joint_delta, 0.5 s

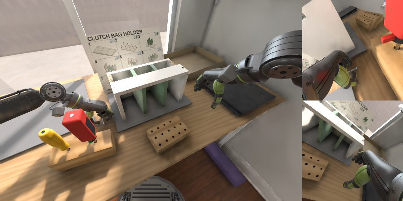R joints 101 67 -75 132 83 -80 48, 391 -198 164, 0 0 -100, 94 34 0, 78, tips 15 0 125, 21 93 125, 4 93 125, -13 94 121, -28 95 107. L joints 77 73 -85 114 112 -57 -27, 378 220 4, -21 -9 -97, -45 90 1, 13, tips 17 -27 107, 17 -67 108, 6 -43 74, -10 -40 66, -22 -39 60. Torso joints 286. Base. Head 0 47. Camera 100 0 454, 68 0 -73, 0 -100 0

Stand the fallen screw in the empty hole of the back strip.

R500500500500500500500501t500500500i500500500m500500500r500500500l500500500 L495501498500497505497499t500500500i500500500m500500500r500500500l501500499 B500500500 E499500
